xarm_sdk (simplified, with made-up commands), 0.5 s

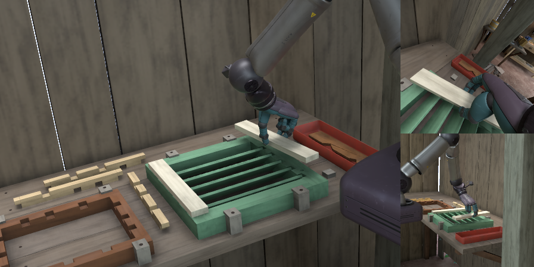R 533 -23 91, 19 1 -98, -2 -100 -1, 34, tips 15 22 124, 23 71 125, 5 71 125, -10 42 56, -22 42 51. Base. Camera -462 804 680, 78 -48 -40, -56 -82 -10
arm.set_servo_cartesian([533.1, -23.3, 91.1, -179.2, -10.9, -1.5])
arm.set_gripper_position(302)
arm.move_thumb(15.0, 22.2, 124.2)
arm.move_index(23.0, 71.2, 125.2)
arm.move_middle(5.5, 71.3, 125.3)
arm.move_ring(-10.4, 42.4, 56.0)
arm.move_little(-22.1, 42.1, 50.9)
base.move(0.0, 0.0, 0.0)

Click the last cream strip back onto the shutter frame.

arm.set_servo_cartesian([514.5, -29.9, 76.9, -179.2, -10.4, -10.0])
arm.set_gripper_position(169)
arm.move_thumb(18.0, 52.7, 114.2)
arm.move_index(21.6, 55.3, 121.2)
arm.move_middle(5.2, 55.7, 119.9)
arm.move_ring(-10.6, 42.6, 55.8)
arm.move_little(-21.7, 42.1, 50.8)
base.move(0.1, 0.0, 0.0)
